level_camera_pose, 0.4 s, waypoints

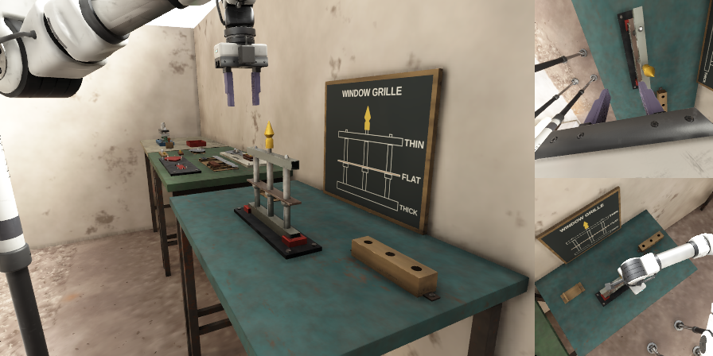R -55 -4 760, 1 100 1, 91 -2 42, 50. Base. Camera 323, -1 23 97, 100 2 0
R486499440501600501591498542050 B500500500

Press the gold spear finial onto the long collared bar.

R480499437500600500591499542050
